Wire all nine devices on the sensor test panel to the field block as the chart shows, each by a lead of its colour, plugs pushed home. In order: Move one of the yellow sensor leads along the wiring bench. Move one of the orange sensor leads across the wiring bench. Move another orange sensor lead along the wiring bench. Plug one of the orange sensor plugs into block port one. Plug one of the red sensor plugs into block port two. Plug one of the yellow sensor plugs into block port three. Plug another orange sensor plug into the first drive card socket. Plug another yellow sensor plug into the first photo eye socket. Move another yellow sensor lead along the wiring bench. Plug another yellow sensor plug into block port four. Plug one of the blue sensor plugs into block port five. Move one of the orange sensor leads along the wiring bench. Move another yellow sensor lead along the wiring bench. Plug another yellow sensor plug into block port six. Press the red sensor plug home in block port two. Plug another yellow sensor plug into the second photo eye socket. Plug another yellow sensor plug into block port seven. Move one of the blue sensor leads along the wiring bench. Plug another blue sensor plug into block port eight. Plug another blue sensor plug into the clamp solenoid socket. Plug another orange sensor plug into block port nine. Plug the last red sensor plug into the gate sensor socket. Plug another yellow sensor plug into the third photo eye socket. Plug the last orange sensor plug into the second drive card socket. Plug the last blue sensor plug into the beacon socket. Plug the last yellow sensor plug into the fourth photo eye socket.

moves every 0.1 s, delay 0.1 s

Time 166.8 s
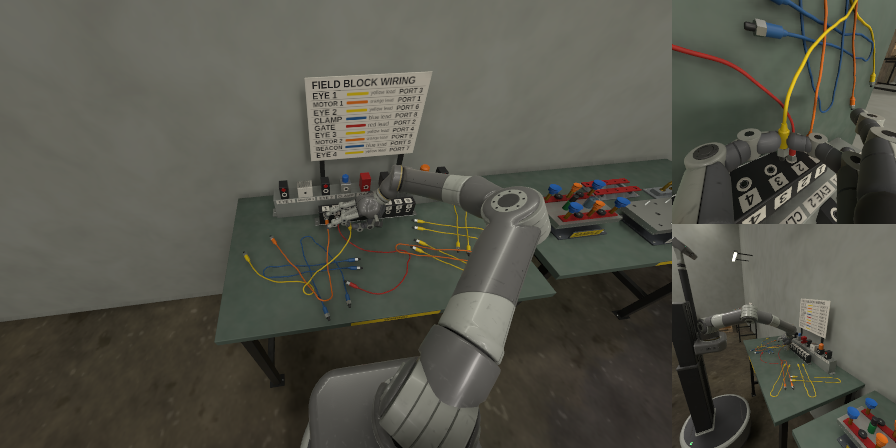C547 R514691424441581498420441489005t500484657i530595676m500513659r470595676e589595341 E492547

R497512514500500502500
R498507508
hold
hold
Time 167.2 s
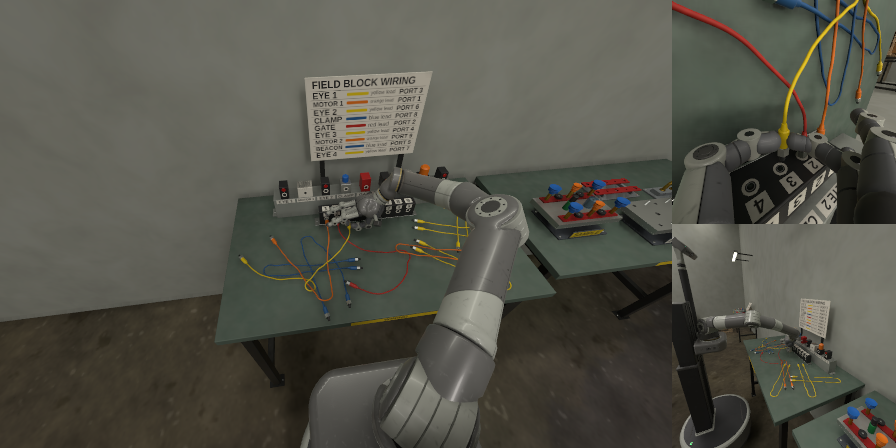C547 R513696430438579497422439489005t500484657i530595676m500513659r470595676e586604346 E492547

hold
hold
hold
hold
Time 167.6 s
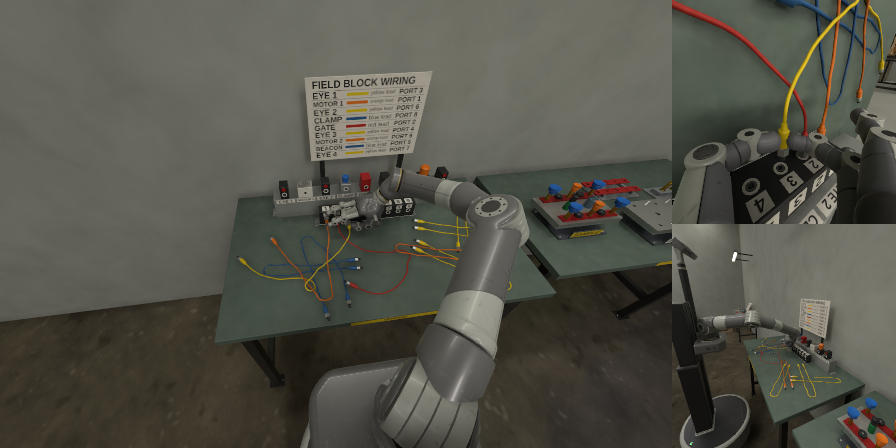C547 R513696430439579497422439489005t500484657i530595676m500513659r470595676e586604345 E492547

R500500500500500501500
hold
hold
hold
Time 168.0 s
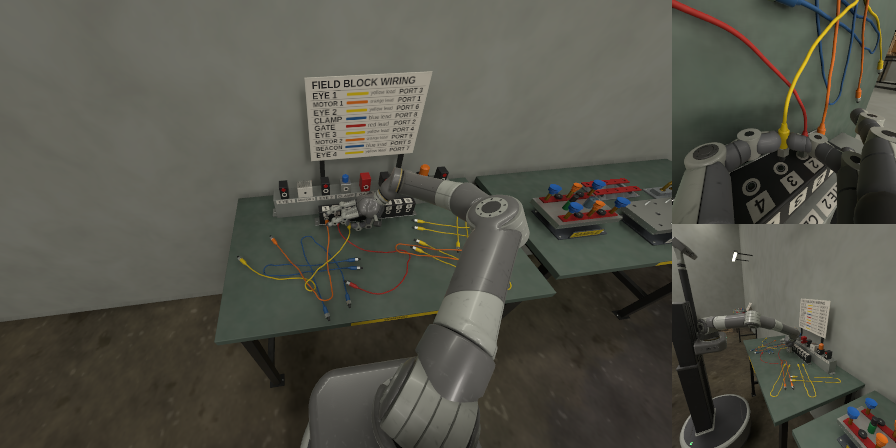C547 R513696430438578497422438489005t500484657i530595676m500513659r470595676e587604345 E492547

hold
hold
hold
hold
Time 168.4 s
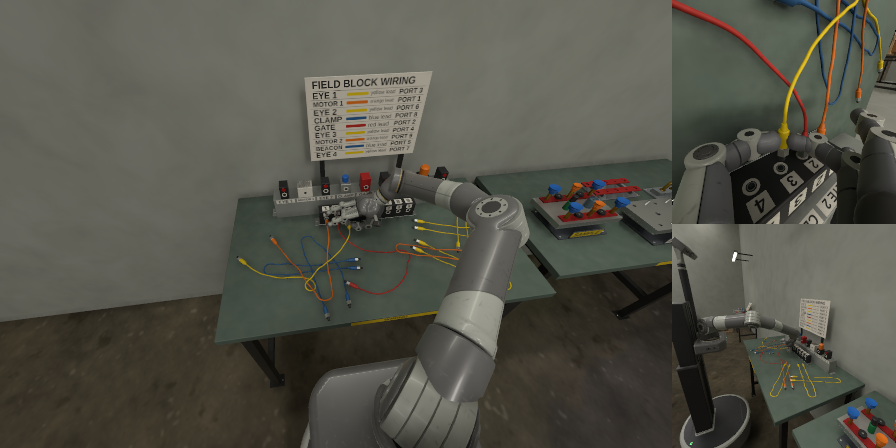C547 R513696430438578497422438489005t500484657i530595676m500513659r470595676e587604345 E492547

R500499502499499500500
R501498504498498499500
R501499506496497499500
R500499507496497499500
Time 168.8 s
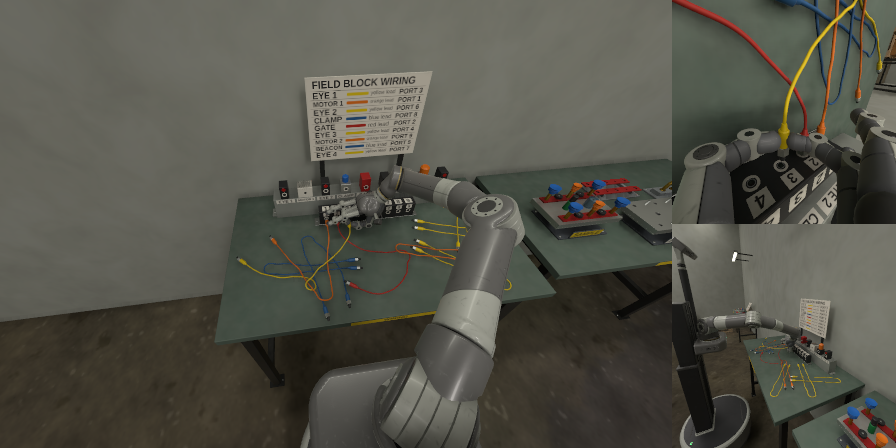C547 R514696431439579493422438489005t500484657i530595676m500513659r470595676e583605348 E492547

R499500507497498500500t500513491m500481489
R499500507499499500500
R498500507
R498501507
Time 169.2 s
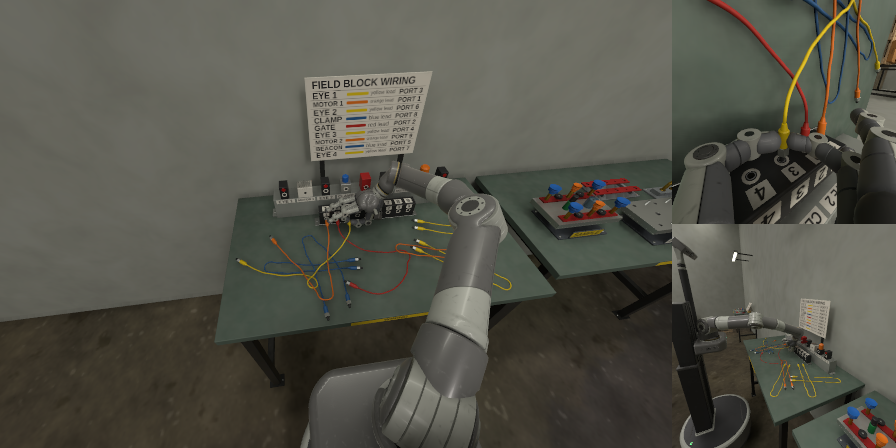C547 R513696434439579490422438489005t500484657i530595676m500513659r470595676e578608351 E492547

R498500508
R498500510
R498499511
R498499509
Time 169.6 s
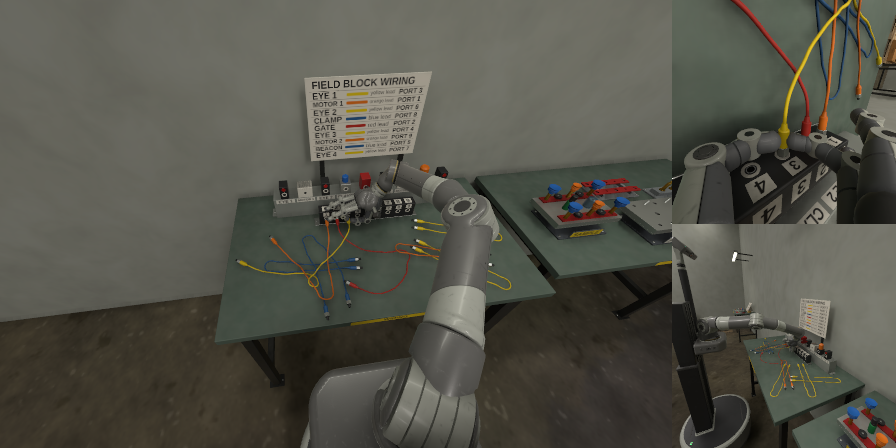C547 R513696437439578490422438490005t500484657i530595676m500513659r470595676e575610353 E492547

R499499507t500512493m500479487
hold
hold
hold
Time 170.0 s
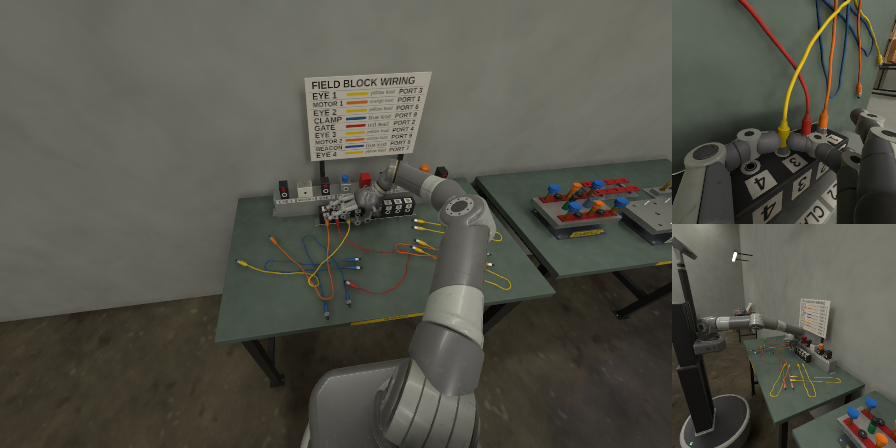C547 R513696438439578490422438490005t500484657i530595676m500513659r470595676e575610354 E492547

R499500503
R499500500t500510494m500484490
Rt500503498m500494497
R499500500t500499500m500501500
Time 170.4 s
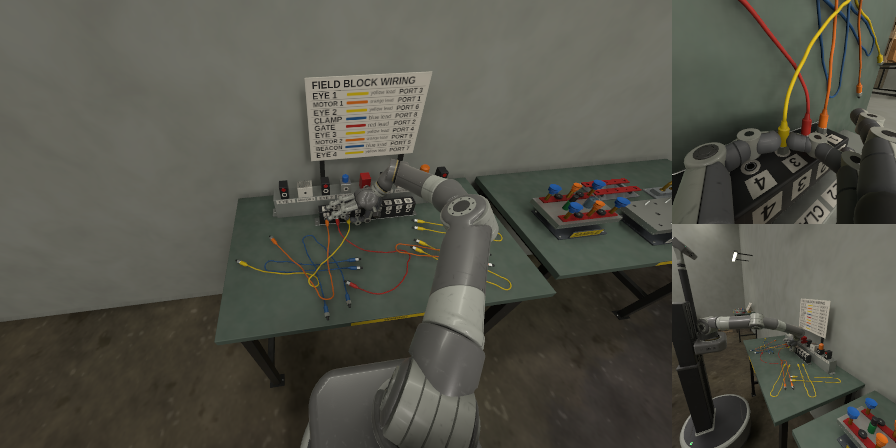C547 R513696437439579490422438490005t500484657i530595676m500513659r470595676e576610353 E492547

Rt500498500m500502500
Rt500497500m500504500
Rt500496500m500504500
Rt500492501i500514493m500508500r500514492
Rt500492501i500520489r500520489
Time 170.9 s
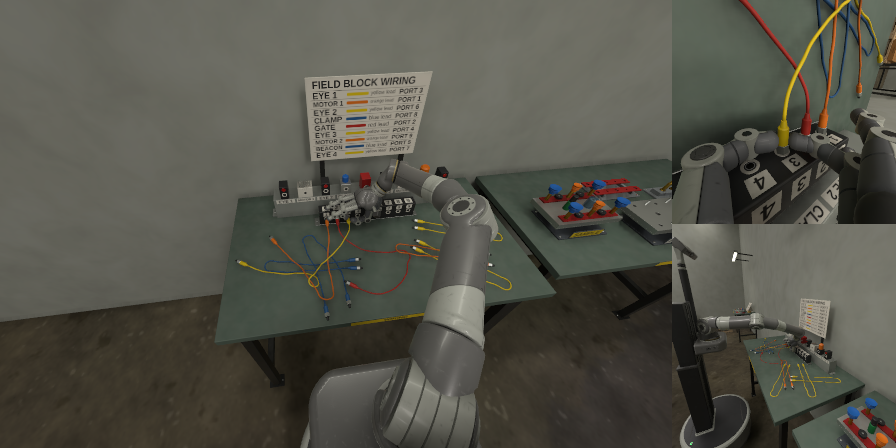C547 R513696437439579490422438489012t500481657i530595676m500516659r470595676e576610353 E492547

Rt500496501i500522486r500522486
Ri500515489r500516488
Ri500510492r500510492
Ri500506495m500500501r500507495
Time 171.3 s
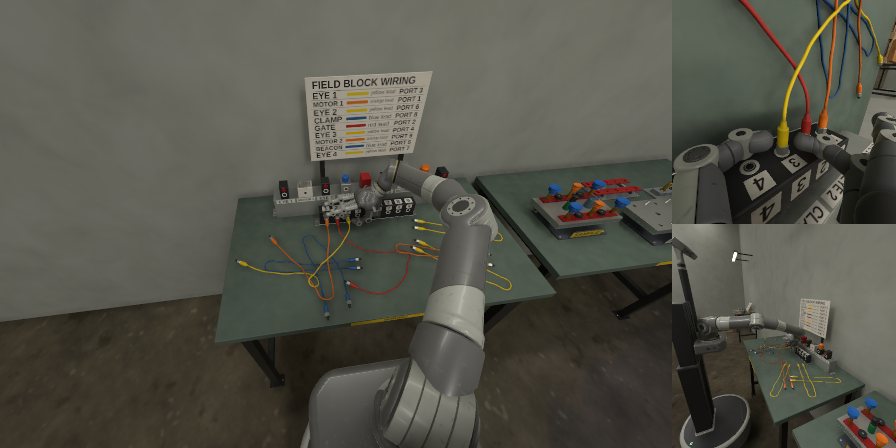C547 R513696437439579490422438489025t500475658i530619661m500523659r470619661e576610353 E492547

R501499499i500504497
R502497498r500501499
R504494495i500501499
R507488489500500498500r500502498e512486492
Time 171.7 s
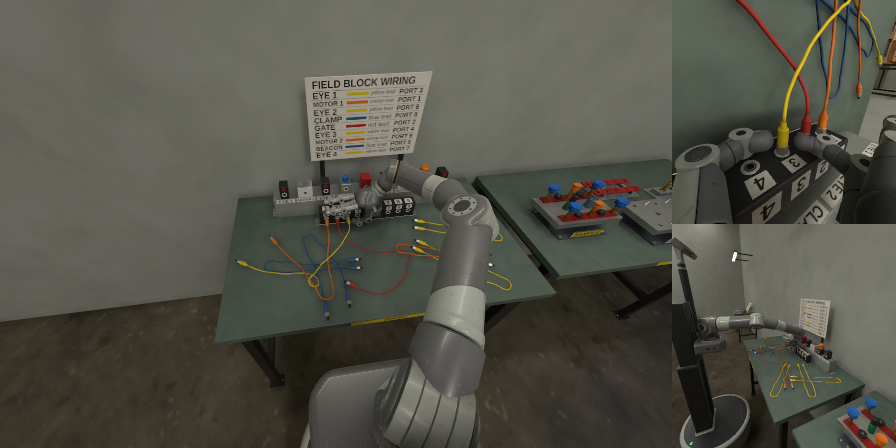C547 R513695436439579490422438489025t500475658i530625657m500523660r470622659e577608352 E492547

R508482483500499496500r500504496e514477488
R504476478501499493500r500504496e511464485
R496476475501498490500e503458485
R480482478502496490500r500504496
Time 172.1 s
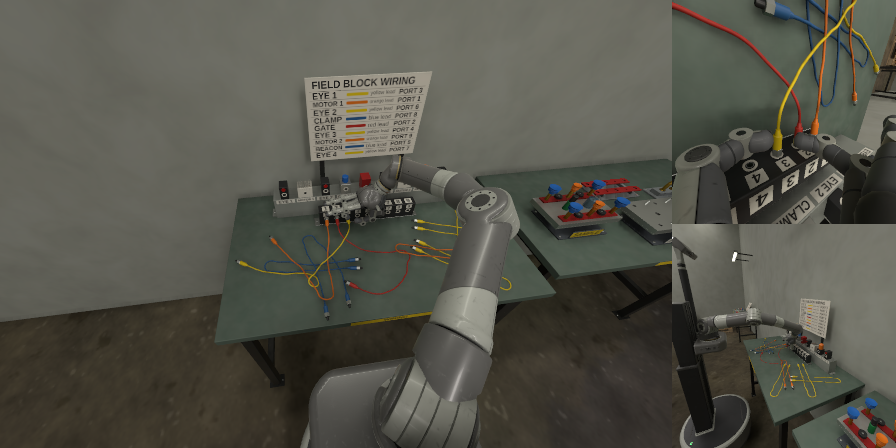C547 R515687428446584491417445488024t500475658i530624657m500523660r470622660e582594345 E492547

R465490484502493490500r500503497
R452497490502491491500
R444501493503489492500
R441502493504489492500
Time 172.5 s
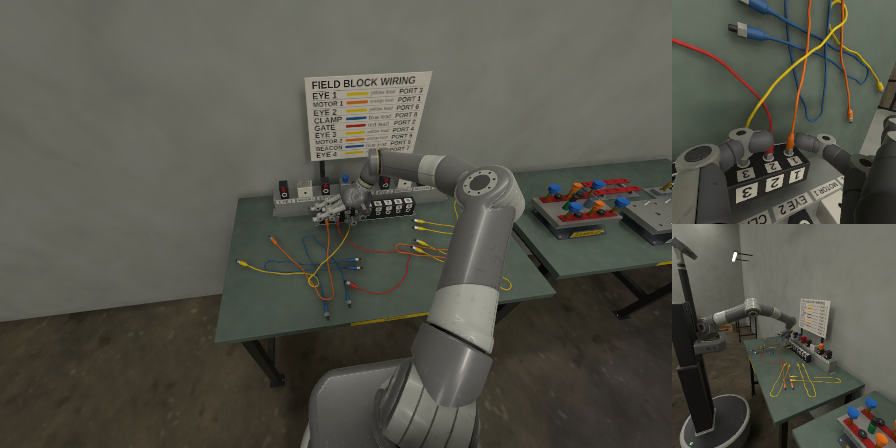C547 R499683422460591489412458476024t500475658i530625657m500523660r470621660e568585349 E492547

R442502494504489493500r500503497
R441502494505489493500e454500512
R442503494506489493500
R442503493506489493500r500503497
